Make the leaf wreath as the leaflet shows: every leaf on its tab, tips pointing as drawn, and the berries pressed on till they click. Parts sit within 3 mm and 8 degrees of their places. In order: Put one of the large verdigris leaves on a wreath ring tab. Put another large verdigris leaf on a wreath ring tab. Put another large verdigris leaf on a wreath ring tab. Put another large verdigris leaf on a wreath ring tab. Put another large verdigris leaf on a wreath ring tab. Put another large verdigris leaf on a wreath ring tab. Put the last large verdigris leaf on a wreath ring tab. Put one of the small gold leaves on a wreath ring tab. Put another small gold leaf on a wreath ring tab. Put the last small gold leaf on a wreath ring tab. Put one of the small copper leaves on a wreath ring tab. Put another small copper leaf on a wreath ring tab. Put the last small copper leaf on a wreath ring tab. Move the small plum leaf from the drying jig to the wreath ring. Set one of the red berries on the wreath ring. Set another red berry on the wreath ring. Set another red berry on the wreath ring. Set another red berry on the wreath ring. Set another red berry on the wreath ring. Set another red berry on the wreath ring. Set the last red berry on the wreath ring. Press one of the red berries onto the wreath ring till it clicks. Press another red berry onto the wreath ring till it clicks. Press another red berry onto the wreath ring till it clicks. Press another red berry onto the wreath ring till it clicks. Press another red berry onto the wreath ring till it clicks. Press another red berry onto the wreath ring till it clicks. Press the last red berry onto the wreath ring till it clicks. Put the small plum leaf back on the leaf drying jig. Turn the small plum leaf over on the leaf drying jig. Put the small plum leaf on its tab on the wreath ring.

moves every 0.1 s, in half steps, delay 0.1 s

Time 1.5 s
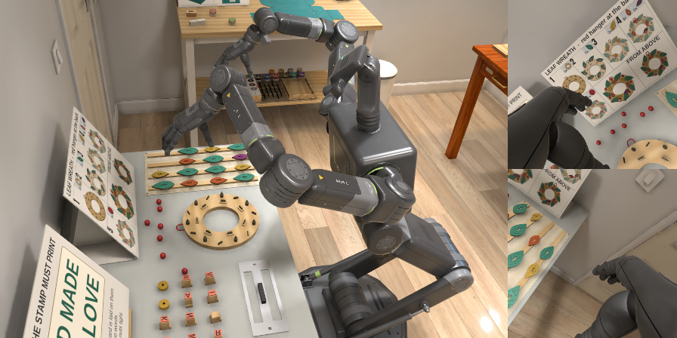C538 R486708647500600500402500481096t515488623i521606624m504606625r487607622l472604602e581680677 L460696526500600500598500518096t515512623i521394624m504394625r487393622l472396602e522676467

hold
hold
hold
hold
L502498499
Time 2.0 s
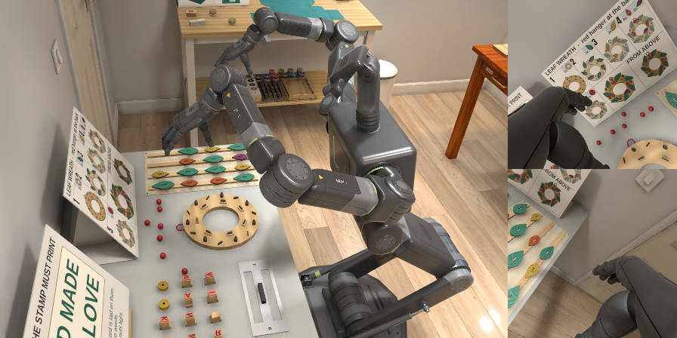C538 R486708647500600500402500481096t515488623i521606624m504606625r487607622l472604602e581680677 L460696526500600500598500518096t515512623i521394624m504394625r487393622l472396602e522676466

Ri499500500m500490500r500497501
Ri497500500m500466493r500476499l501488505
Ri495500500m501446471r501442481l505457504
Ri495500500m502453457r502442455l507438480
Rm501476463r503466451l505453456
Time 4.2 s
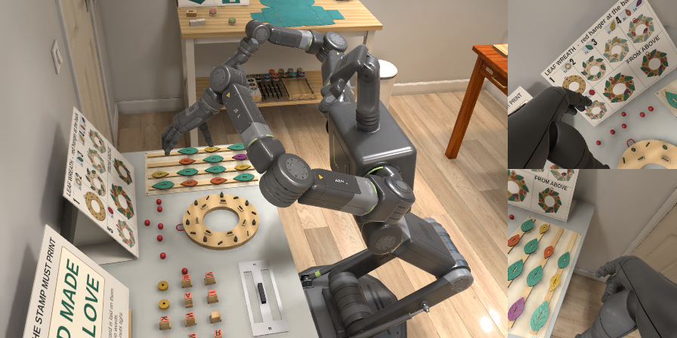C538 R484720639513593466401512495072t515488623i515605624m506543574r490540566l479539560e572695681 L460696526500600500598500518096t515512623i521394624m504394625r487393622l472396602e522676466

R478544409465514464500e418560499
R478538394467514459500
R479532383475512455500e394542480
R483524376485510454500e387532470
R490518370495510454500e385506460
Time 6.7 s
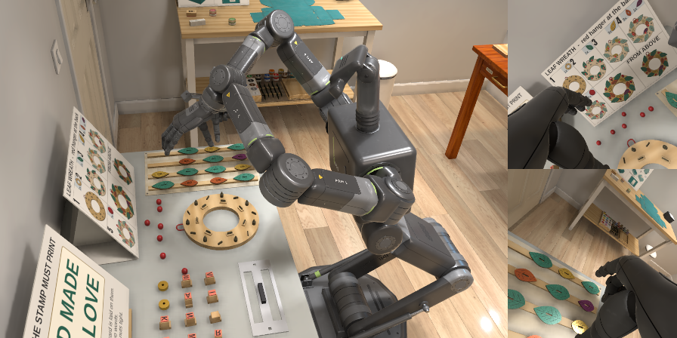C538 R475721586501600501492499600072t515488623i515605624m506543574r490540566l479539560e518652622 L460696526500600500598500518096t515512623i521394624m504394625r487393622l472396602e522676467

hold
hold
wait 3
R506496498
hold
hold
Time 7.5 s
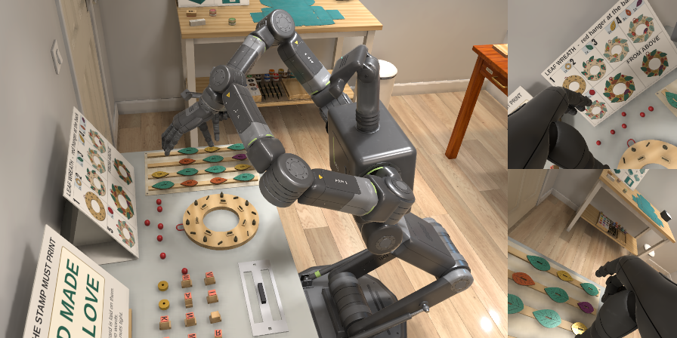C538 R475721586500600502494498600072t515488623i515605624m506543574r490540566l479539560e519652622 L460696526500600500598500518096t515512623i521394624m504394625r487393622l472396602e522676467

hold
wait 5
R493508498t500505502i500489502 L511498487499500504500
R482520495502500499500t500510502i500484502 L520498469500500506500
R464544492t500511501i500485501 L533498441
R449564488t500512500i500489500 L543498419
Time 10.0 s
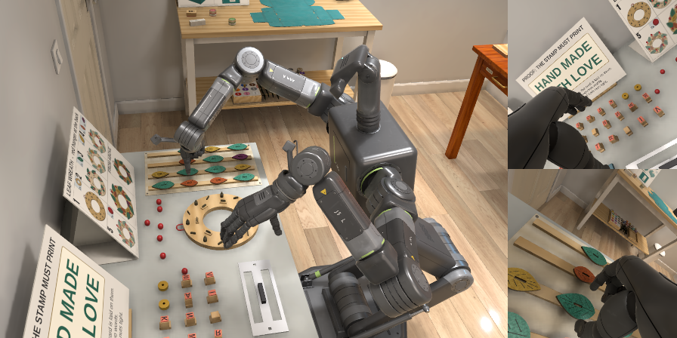C538 R451756581500600503493497600029t515516625i515577626m506544575r490540566l478539560e497678611 L505697443497600500598503518096t515512623i521394624m504394625r487393622l472396602e579697411

L527496457
L513498482
L505498494
hold
hold
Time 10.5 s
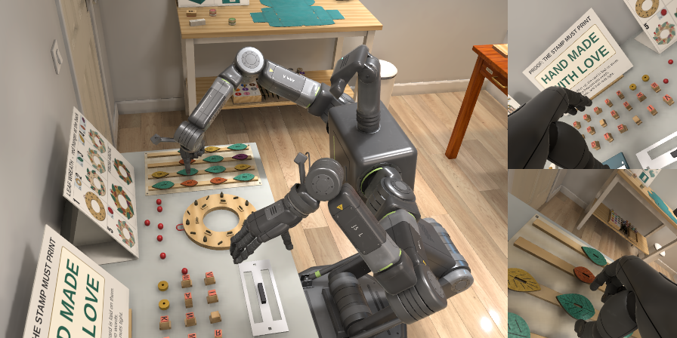C538 R451756581500600503494497600029t515516625i515577626m506544575r490540566l478539560e497678611 L510697434497600500598503518096t515512623i521394624m504394625r487393622l472396602e587700410

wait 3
R499498504 L504494505
hold
L504494505
hold
hold
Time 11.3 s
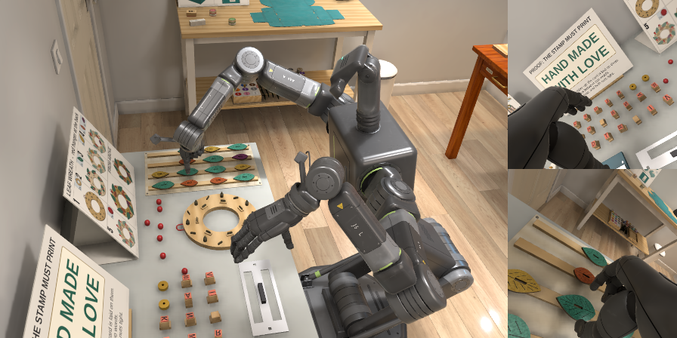C538 R450756582500600503493497600029t515516625i515577626m506544575r490540566l478539560e497678611 L510696435498600500598502518096t515512623i521394624m504394625r487393622l472396602e586700410

hold
R503500503
R504504505
R504508505
R504510505
R503510503
R503512503
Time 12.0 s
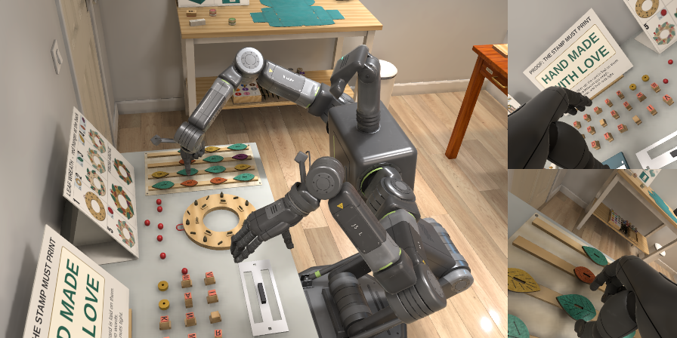C538 R451758582500600503494497600029t515516625i515577626m506544575r490540566l478539560e497679611 L510696435497600500598502518096t515512623i521394624m504394625r487393622l472396602e586700410

R502512501
R502512501
R502510501
R502510501
R501510502
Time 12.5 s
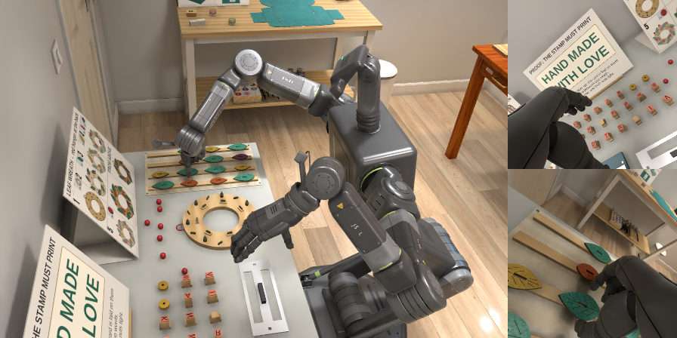C538 R451761582500600503493497600029t515516625i515577626m506544575r490540566l478539560e496680611 L510696435498600500598502518096t515512623i521394624m504394625r487393622l472396602e586700410

R501512502
R501510504
R503508503
R502498501
hold
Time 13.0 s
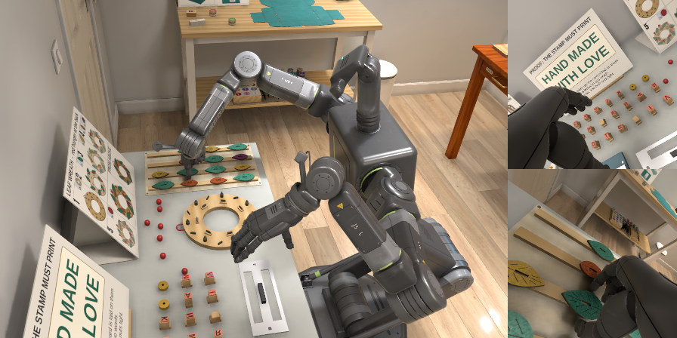C538 R451764582500600503494497600030t515516625i515577626m506544575r490540566l478539560e496682611 L510696435497600500598503518096t515512623i521394624m504394625r487393622l472396602e586700410

R501498502
hold
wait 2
R501496504500498500500
hold
R501496502498498501500
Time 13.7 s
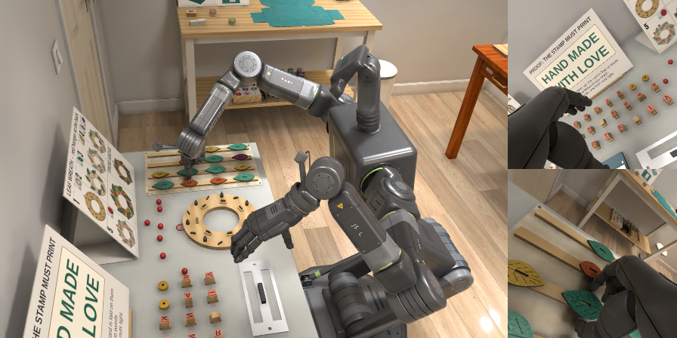C538 R451763582500600503493497600029t515516625i515577626m506544575r490540566l478539560e496682611 L510696435498600500598502518096t515512623i521394624m504394625r487393622l472396602e586700410

hold
hold
hold
Rt500506500i500495500
hold
Rt500506500i500494500
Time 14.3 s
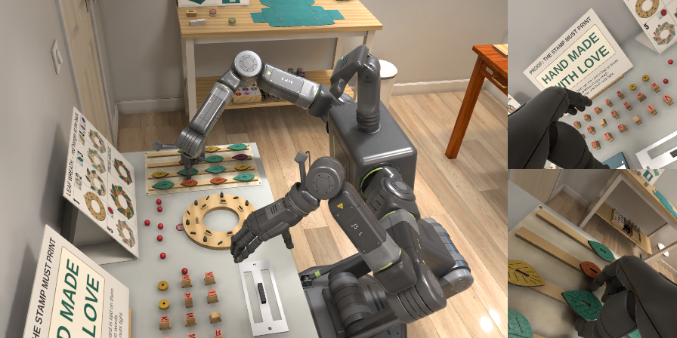C538 R451763582500600502492498600025t515519625i515575626m506544575r490540566l478539560e496681611 L510696435497600500598502518096t515512623i521394624m504394625r487393622l472396602e586700410

Rt500505500i500494500
Rt500501500i500498500
Rt500504499i500496499m500500498r500500498l501500498
R502488501m500500497r500500497
R502468501t500506499i500494499m500500497r500500497l501500497
R506450498500494500500m500500497r500501498
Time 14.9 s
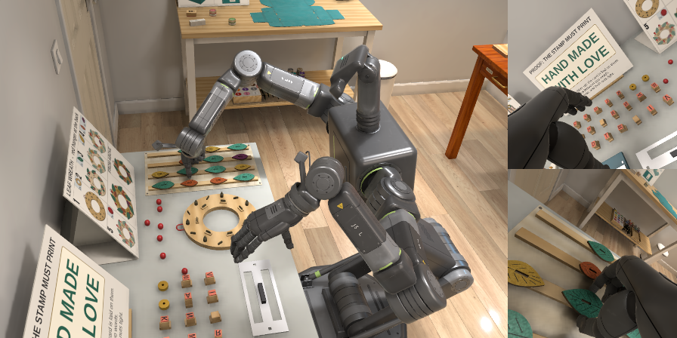C538 R451762582500600502492498600021t515522625i515572626m506544572r490540564l479539558e496681612 L510696435498600500598502518096t515512623i521394624m504394625r487393622l472396602e586700410

R512446492500486500500
R526454480500470500500
R541468467500452500500m500500499r500500499l500501499e520462513
R554482455500434500500e522462512
R564492446500422500500e520468511
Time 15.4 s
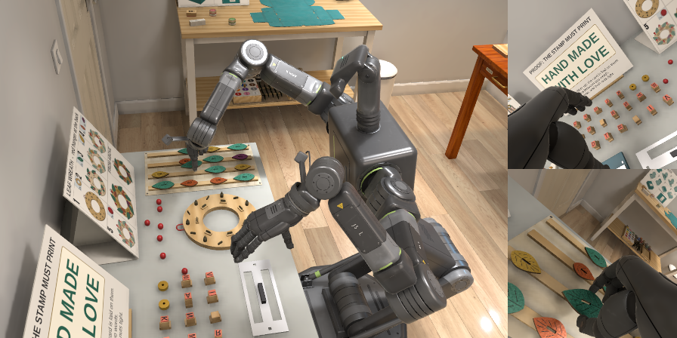C538 R456752577499600502468498595020t515522625i515572626m506544569r490541562l479540556e500674614 L510696435498600500598502518096t515512623i521394624m504394625r487393622l472396602e587699410

R569498443500418500500e518474513
R570498440500416500500e516478518
R569500443500416500500e513484517
R568498441498414499500e513486517
R569498443499416498500e511490516
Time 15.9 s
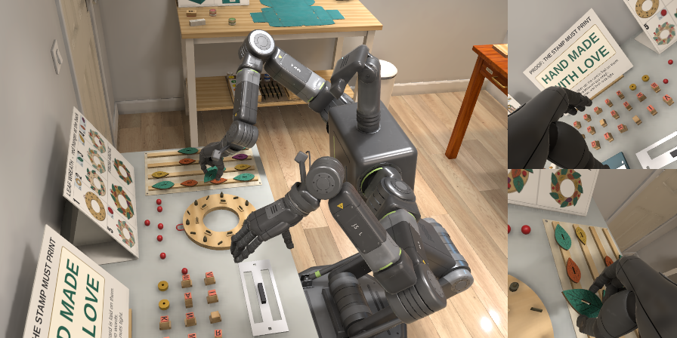C538 R473751562497600502414497551020t515522625i515571626m506544569r490541562l479540556e504667618 L510696435497600500598503518096t515512623i521394624m504394625r487393622l472396602e586699410

R569498443500416500500e509494516
R568498441498416501500e507498517
R568498441498416499500e505502517
R568496441498416499500e503504516
R569498443500416500500e499506511
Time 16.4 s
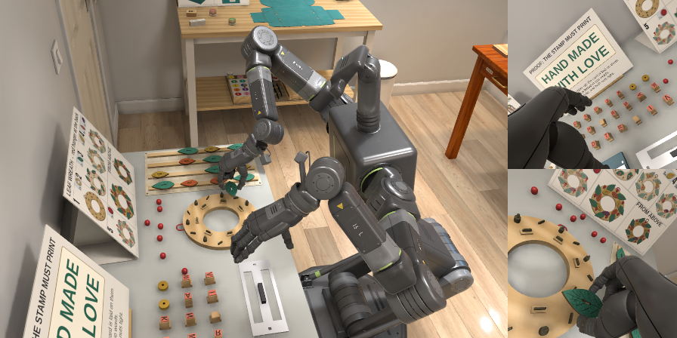C538 R490751547497600500402498481020t515522625i515571626m506544569r490541562l479540556e506666621 L510696435498600500598502518096t515512623i521394624m504394625r487393622l472396602e586700410

R566502446498420501500e496508507
R560508449498424499500e494514500
R548516457498438499500
R533524472499456498500
R520530484499476498500
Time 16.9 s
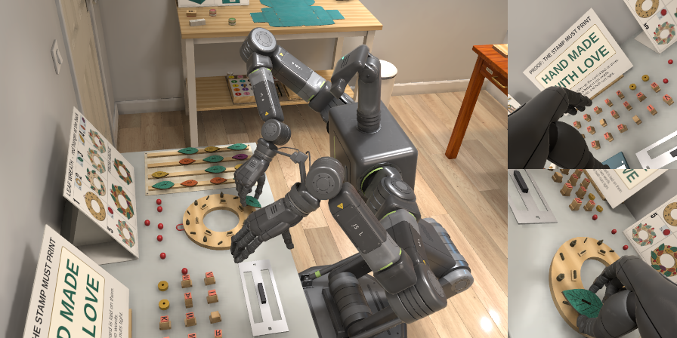C538 R504754535498600498431497428020t515522625i515571626m506544569r490541562l479540556e505668622 L510696435498600500598502518096t515512623i521394624m504394625r487393622l472396602e586700410

R509530493499490498500
R502522499
R501510502498500501500
R501502504
hold
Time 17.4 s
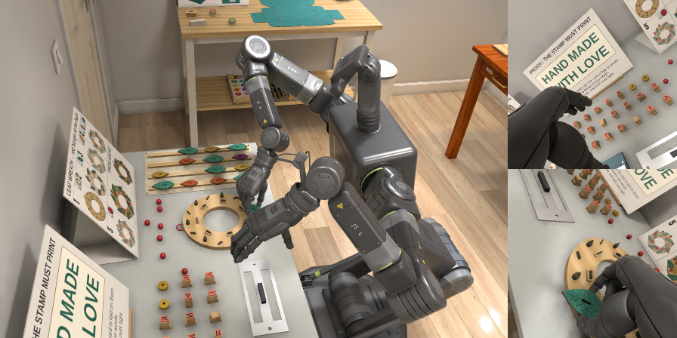C538 R506759533499600498437498423020t515522625i515571626m506544569r490541562l479540556e502673620 L510696435498600500598502518096t515512623i521394624m504394625r487393622l472396602e586699410

hold
hold
hold
R501498502
R499498502
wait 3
R502500499
R502504499500502500500
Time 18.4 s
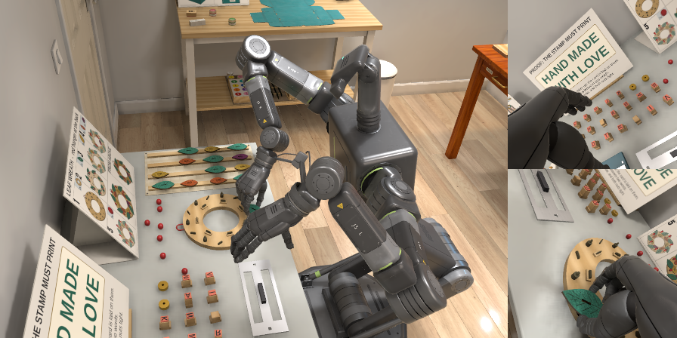C538 R505759533499600498436497423020t515522625i515571626m506544569r490541562l479540556e502673620 L510696435498600500598502518096t515512623i521394624m504394625r487393622l472396602e586699410

R500508500
R501508502
R501506502
hold
hold
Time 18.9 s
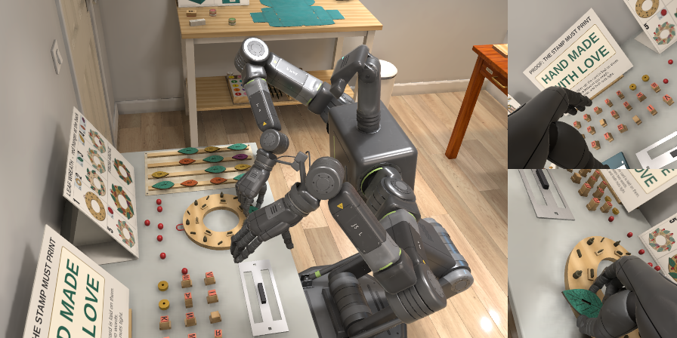C538 R505761533499600498436498423020t515522625i515571626m506544569r490541562l479540556e501675620 L510696435498600500598502518096t515512623i521394624m504394625r487393622l472396602e586699410

hold
Rt500503500i501497500
Rt500499500i500499500
Ri500501500
Rt500499500i500502500
Rt500498500i500503500
Rt500497500i500503500
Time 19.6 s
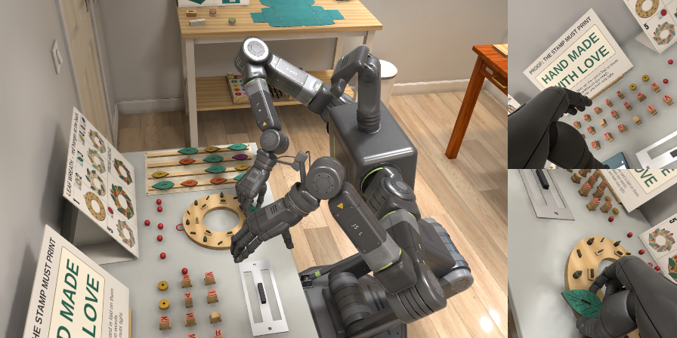C538 R505761533499600498436498423023t515520625i515573626m506544569r490541562l479540556e501675619 L510696435497600500598502518096t515512623i521394624m504394625r487393622l472396602e586699410

Rt500496500i500505500m500500502r500500502l500500501
Ri500503500m500500503l500499502
Rm500500504r500500502l500499503
Rr500500502
R503488503m500500502r500500502
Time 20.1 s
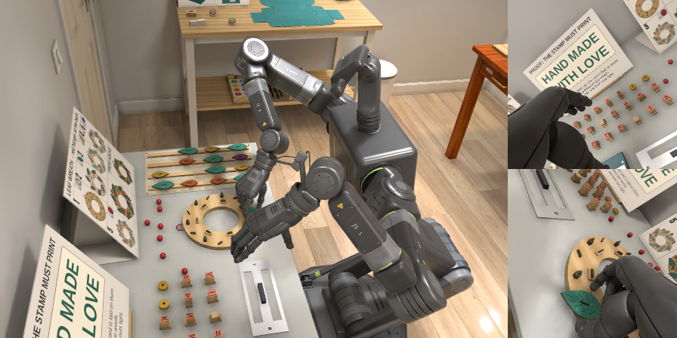C538 R505761533499600498436498423029t515516625i515577626m506543572r490541564l478539558e500675619 L510696435498600500598502518096t515512623i521394624m504394625r487393622l472396602e586699410

R503472503e516472499
R501458510501496502500e525462516
R497456526500488500500e536462544
R493464554500472500500
R490476582502458499500
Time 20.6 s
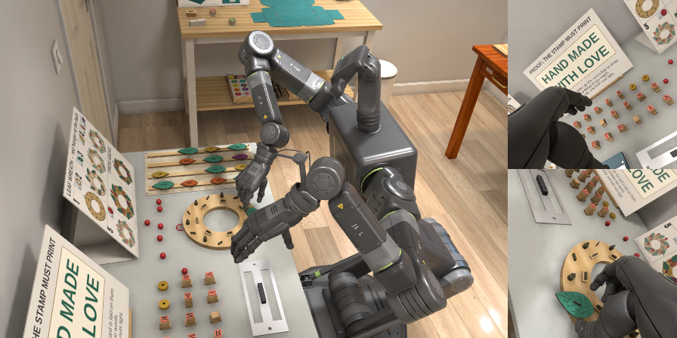C538 R505755535498600498438498421029t515516625i515578626m506543574r490540566l478539559e505669623 L510696434497600500598502518096t515512623i521394624m504394625r487393622l472396602e586699410

R489488593502452499500e575468593
R490492582500456500500e570468569
R490494567498464501500e549504567
R491496561500468500500e528556583
R491500563500466500500e521594596
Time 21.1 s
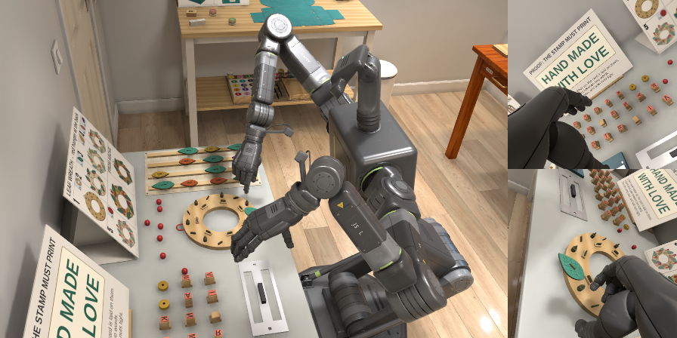C538 R502751554499600498468498405029t515516625i515578626m506543574r490540566l478539559e520664645 L510696435497600500598503518096t515512623i521394624m504394625r487393622l472396602e586699410

R491504576500460500500e526624597
R489506591500452500500e537632591
R490510588500454500500e539610570
R493514569500462500500e525572536
R497516538502476499500
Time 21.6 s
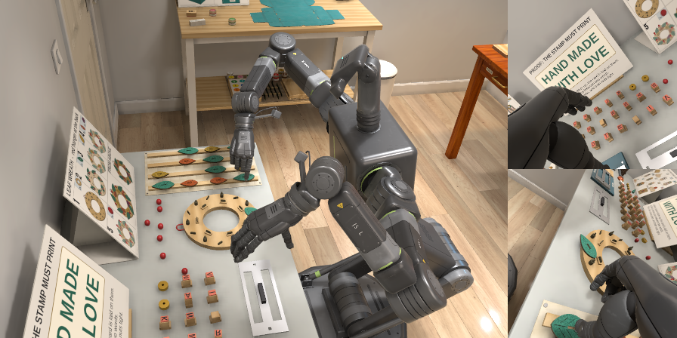C538 R499753572500600497501497400029t515516625i515578626m506543574r490541566l478539559e528691667 L510696435498600500598502518096t515512623i521394624m504394625r487393622l472396602e586700410

R498516515
R501512504
hold
R500502500501500502500
R500500500
